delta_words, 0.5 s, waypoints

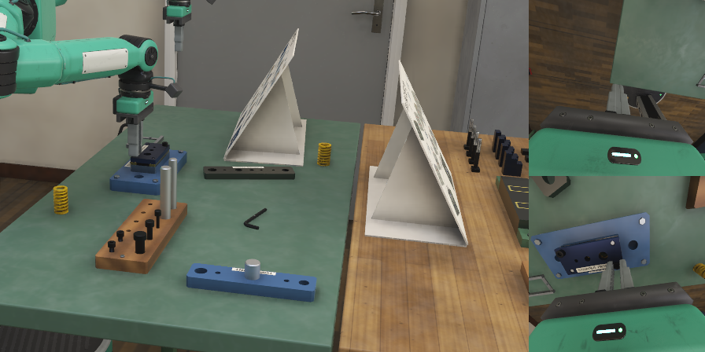R -252 509 1556, -1 100 0, -16 0 -99, 12. L -229 400 2201, 0 100 0, -14 0 -99, 0. Base. Camera 582, 2 34 94, 100 -5 0

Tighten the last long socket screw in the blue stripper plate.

R right 0 cw 68 close 11 L right 0 tipaway 0 B500500500
